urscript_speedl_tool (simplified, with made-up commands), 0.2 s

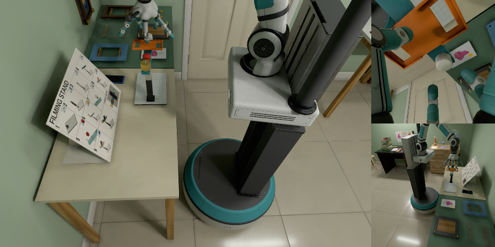R -141 580 967, -1 99 11, -4 -11 99, 89, tips 0 -53 146, 112 -36 129, 31 42 146, -31 42 146, -108 -35 133. Base. Camera 1647, 4 78 62, 100 -5 0

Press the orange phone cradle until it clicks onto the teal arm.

speedl(in_tool([0.000, 0.078, 0.011, -0.35, -0.02, 0.01]), a=5)
rq_move(111)
set_thumb([0.000, 0.000, 0.000])
set_index([0.000, 0.000, 0.000])
set_middle([0.000, 0.000, 0.000])
set_ring([0.000, 0.000, 0.000])
set_little([-0.008, 0.000, -0.008])
set_base([0.000, 0.000, 0.00])
